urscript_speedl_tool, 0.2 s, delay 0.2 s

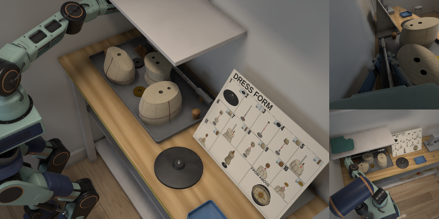R 70 1067 1220, 48 46 -74, -83 -2 -55, 21. Base. Camera 1168, 1 75 66, 100 -1 0

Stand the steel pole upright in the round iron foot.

speedl(in_tool([-0.067, -0.002, 0.017, 0.00, 0.00, 0.00]), a=5)
rq_move(215)
set_base([0.000, 0.000, 0.00])
